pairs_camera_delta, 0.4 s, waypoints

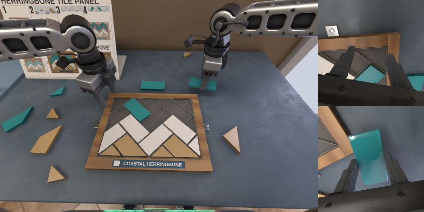R 168 -92 502, 0 60 80, 26 -77 58, 47. L -173 -31 456, 0 60 80, 31 -76 57, 56. Base. Head 0 53. Camera 405, 0 -61 -80

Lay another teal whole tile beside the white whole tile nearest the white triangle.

R: position x=-76 y=+62 z=-44 rotation rx=-0.1 ry=+14.5 rz=+18.7 grip=-10 | L: position x=-109 y=-21 z=+16 rotation rx=-0.4 ry=-20.3 rz=-26.0 | base forward=+0 left=+0 turn_left=+0.0
